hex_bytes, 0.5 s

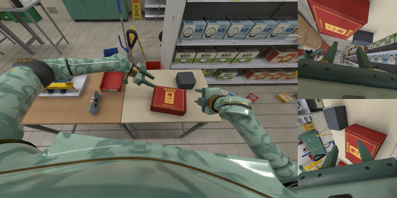R 255 440 279, -9 71 70, 12 70 -70, 50. L 21 454 389, 77 64 1, -1 -1 100, 50. Base. Camera 1449, 0 86 51, 100 0 0

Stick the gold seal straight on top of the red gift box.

done
